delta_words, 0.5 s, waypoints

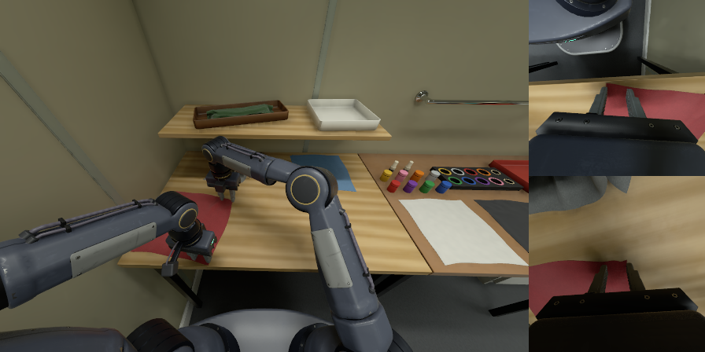R -144 526 454, 0 100 0, 98 0 -19, 34. L -185 525 225, 0 100 0, -99 0 17, 34. Base. Head 0 42. Camera 549, 0 67 74, 100 0 0

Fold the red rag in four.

R down 12 tipaway 0 L down 12 tipaway 0 B500500500 E500500
